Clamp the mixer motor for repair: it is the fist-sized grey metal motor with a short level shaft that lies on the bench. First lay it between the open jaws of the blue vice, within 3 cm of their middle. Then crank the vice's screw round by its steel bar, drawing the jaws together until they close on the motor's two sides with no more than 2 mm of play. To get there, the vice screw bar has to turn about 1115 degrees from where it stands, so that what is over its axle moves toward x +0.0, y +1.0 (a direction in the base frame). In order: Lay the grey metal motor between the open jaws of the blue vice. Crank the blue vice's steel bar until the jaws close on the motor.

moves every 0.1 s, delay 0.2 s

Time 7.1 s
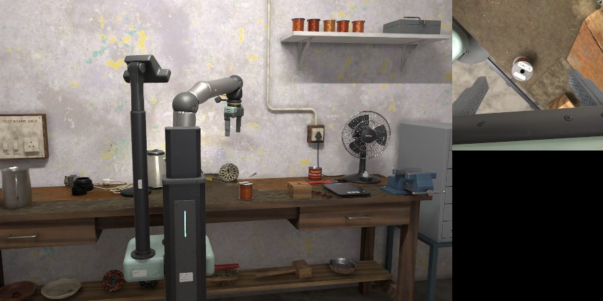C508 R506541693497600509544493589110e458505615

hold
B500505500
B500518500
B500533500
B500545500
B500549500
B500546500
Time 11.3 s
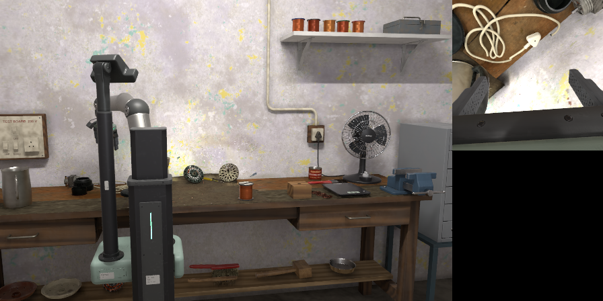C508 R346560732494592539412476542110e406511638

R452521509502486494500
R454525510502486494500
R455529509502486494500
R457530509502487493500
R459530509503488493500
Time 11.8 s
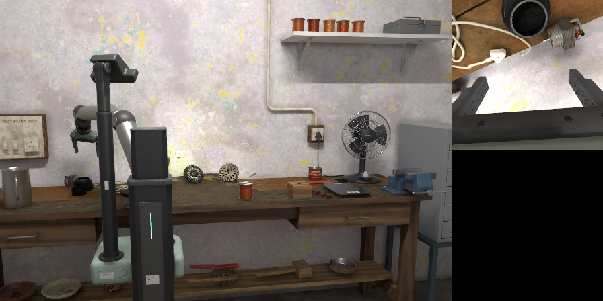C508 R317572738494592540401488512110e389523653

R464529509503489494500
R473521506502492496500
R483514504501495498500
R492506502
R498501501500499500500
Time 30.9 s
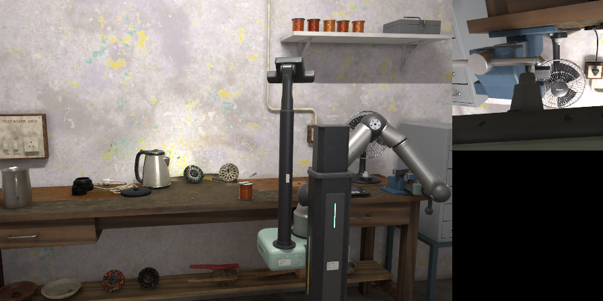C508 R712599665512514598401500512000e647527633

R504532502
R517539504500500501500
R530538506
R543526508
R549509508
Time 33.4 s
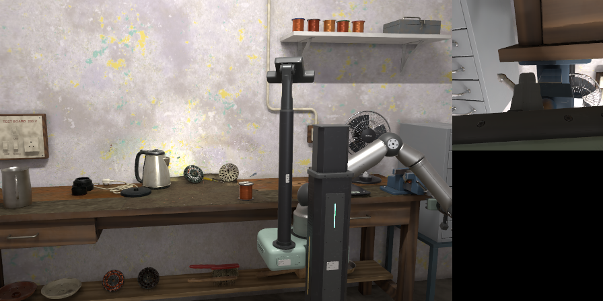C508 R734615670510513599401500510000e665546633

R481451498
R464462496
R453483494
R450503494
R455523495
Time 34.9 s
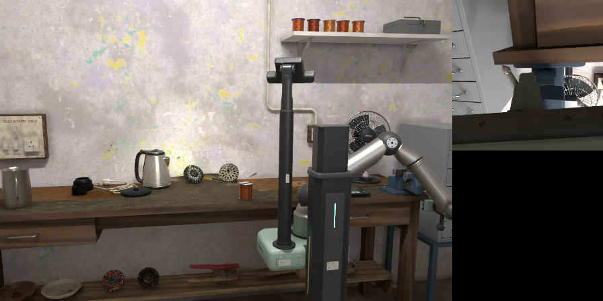C508 R731617671510513599400500510000e664546634

R493448500
R475453497
R461467496
R459486495
R463498496
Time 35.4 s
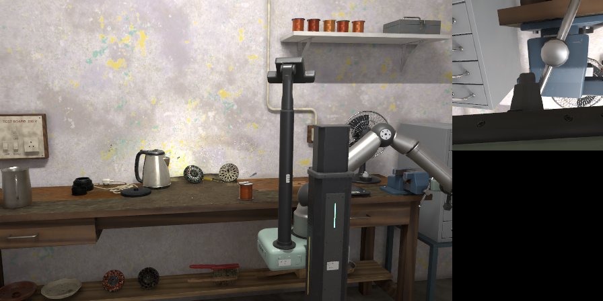C508 R733595672511514598401500511000e655534634

R478503498
hold
R500501499
hold
hold
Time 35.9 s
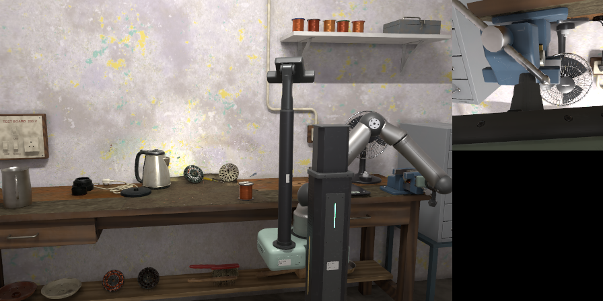C508 R719592670512514598401500512000e646526634

hold
hold
R501500500
hold
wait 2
R487512498
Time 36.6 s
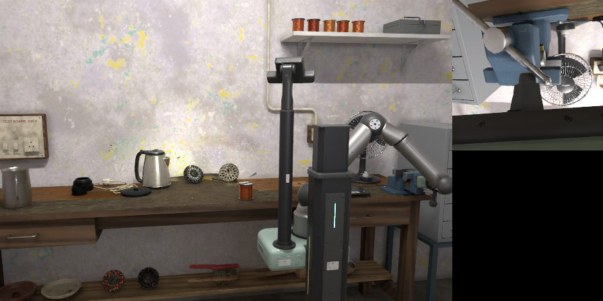C508 R719592670511514598401500511000e646526634

R476524497
R477533497
R487536499e514512504
R498539500499500501500
R508538502
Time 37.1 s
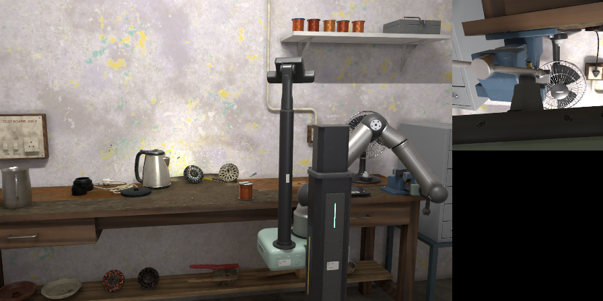C508 R712602669512513598401500512000e647527633

R515532503
R518524503
R517515502
R514509502
R508504501
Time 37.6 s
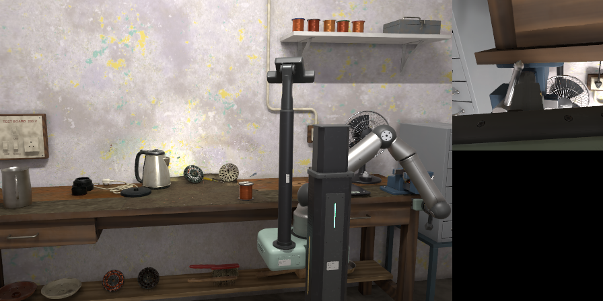C508 R718618671511514598401499511000e658538635

R504503500
R502502500
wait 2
R501502497
R501501492
R501499483
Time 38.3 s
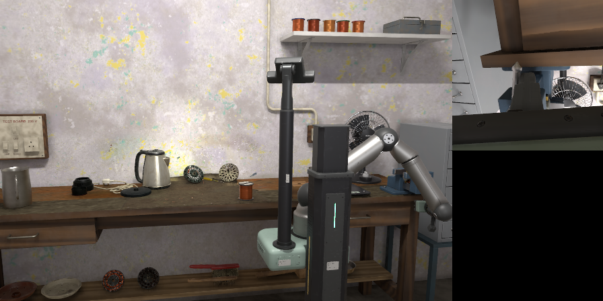C508 R720619671511514598401500511000e661541635

R502496474
R504492466
R505489463500500500540
R506487461500500500540
R505488464500500500540e499500479
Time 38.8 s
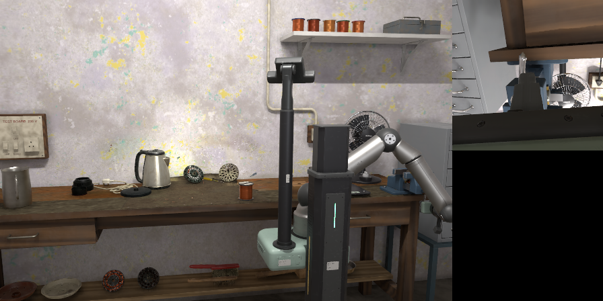C508 R721617659512514598401499512000e661541630

R504490473500500499540e497499478
R503493482500500500540e497500484
R501497492500500500540
R500499498500500500530
hold
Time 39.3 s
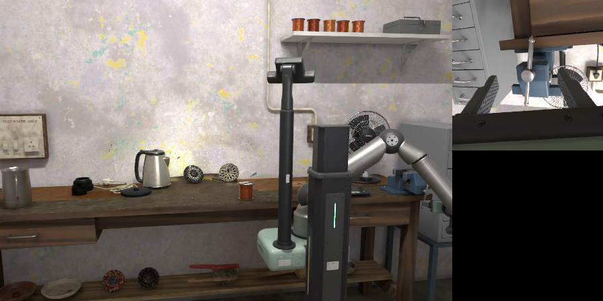C508 R723612643512514598401500512094e660541620

hold
hold
hold
hold
hold
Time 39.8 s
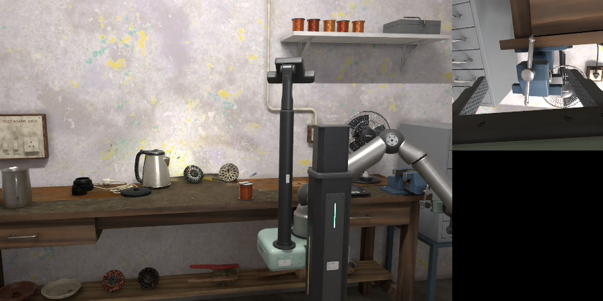C508 R723612643512514598401500512110e660541619

hold
hold
hold
hold
hold
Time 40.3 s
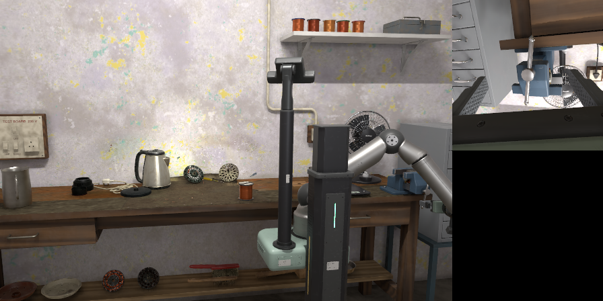C508 R723612643512514598401500512110e660541619

done
